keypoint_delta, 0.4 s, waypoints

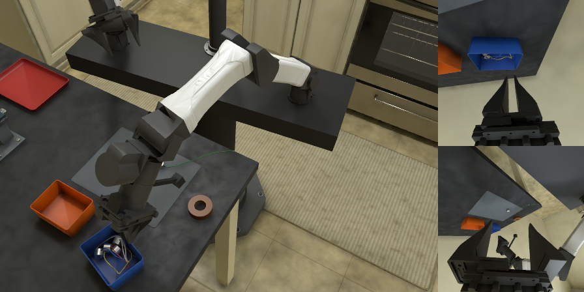R -250 671 849, 32 78 -54, 95 -26 20, 75. L -187 765 359, -40 74 -54, 80 -1 -60, 13. Camera 876, 0 79 61, 100 0 0

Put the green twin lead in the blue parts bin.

R500500500 L504500506507501498496502507
